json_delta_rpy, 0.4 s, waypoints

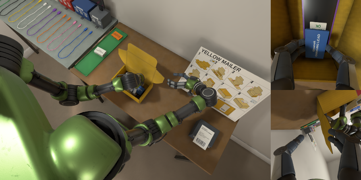R 584 -220 944, -13 93 -35, -94 0 34, 65, tips 0 -42 145, 12 41 147, -12 41 146. L 444 -66 830, 0 0 -100, 100 0 0, 50, tips 0 33 145, 12 -34 147, -12 -34 146. Base. Camera 135 -301 1757, 29 24 -93, 61 -79 -2

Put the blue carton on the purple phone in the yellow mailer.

{"right": {"position": {"x": 0.0, "y": 0.1, "z": 0.0}, "thumb": {"thumb_x": 0.0, "thumb_y": -0.1, "thumb_z": 0.0}, "index": {"index_x": 0.0, "index_y": -0.2, "index_z": 0.1}, "middle": {"middle_x": 0.0, "middle_y": 0.7, "middle_z": 0.1}}, "left": {"position": {"x": 0.6, "y": 0.5, "z": 1.2}, "grip": 0.44, "thumb": {"thumb_x": 0.0, "thumb_y": 3.5, "thumb_z": 0.1}, "index": {"index_x": 0.0, "index_y": -3.2, "index_z": 0.0}, "middle": {"middle_x": 0.0, "middle_y": -3.2, "middle_z": 0.0}}}
